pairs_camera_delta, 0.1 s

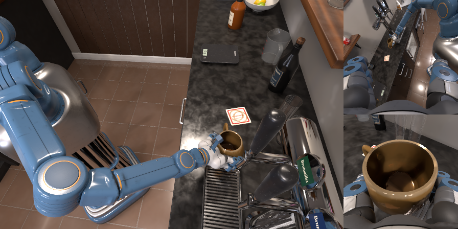R 194 127 723, 78 -9 62, 50 68 -53, 104, tips 0 -67 118, 15 59 118, -17 61 118. L -302 -506 643, 45 90 -1, -87 44 23, 115, tips 0 72 116, 15 -71 117, -15 -71 117. Camera 1715, -6 -58 -81

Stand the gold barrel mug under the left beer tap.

R: position x=-4 y=+17 z=-13 rotation rx=+0.5 ry=+5.2 rz=+7.3 grip=-15 thumb thumb_x=+0 thumb_y=+20 thumb_z=+5 index index_x=-2 index_y=-22 index_z=+1 middle middle_x=+6 middle_y=-24 middle_z=+1 | L: position x=-1 y=+0 z=+0 rotation rx=+0.0 ry=+0.0 rz=-0.1
